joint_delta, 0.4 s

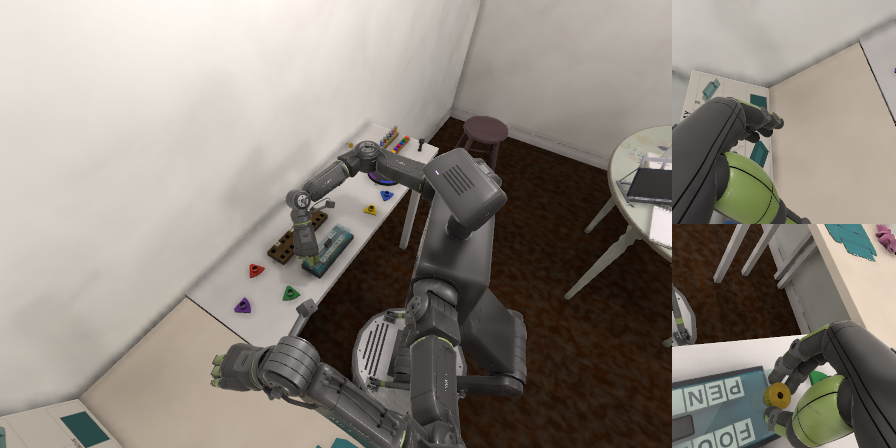R joints 88 20 -94 81 -57 69 112, 434 18 68, -1 -2 -100, -53 85 -1, 17, tips 14 30 124, 24 62 125, 6 62 125, -10 43 56, -22 42 51. L joints 29 110 7 94 109 -87 6, 350 491 380, 0 0 -100, -100 0 0, 96, tips 15 12 123, 21 -106 124, 4 -106 125, -13 -107 122, -28 -104 102. Torso joints 343. Base. Camera 131 643 1087, 21 -60 -77, -94 -33 0

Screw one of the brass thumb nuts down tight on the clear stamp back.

R517543475577457392653513t500493500i500507500m500509500r500499502l501500500 L498500500499500501499500 B500500500
